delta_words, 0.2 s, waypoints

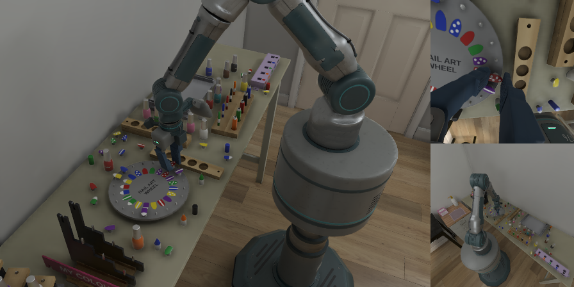R -83 817 880, 6 100 7, 61 -9 78, 25. Base. Camera 1672, 3 64 76, 100 -5 0

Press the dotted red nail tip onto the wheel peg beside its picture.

R down 6 near 1 close 25 B500500500
